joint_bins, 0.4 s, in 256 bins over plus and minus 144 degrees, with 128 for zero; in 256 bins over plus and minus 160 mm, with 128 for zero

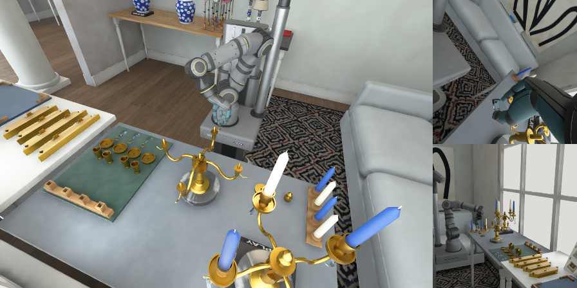R joints 68 -29 43 125 51 97 -131, 307 34 168, 10 1 -99, -8 100 0, 12, tips 13 22 105, 13 57 106, 5 37 56. Torso joints 392. Base. Camera 916 200 656, -69 -20 -70, -34 94 7

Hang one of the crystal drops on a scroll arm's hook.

128 129 129 129 128 126 127 1 128 128 128 128 128 128 128 128 128 128 128 128 128
